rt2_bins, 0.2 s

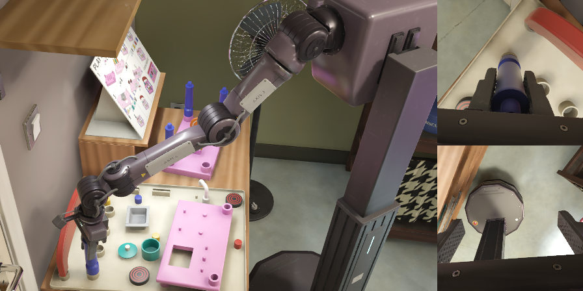R 410 -169 1220, 0 0 -100, 0 -100 0, 110. L 147 795 879, -1 15 -99, 100 3 0, 31. Base. Camera -754 1027 1995, 64 -45 -63, -53 -85 7

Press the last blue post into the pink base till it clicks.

0 128 128 128 128 128 128 0 128 128 140 128 128 128 210 128 128 128
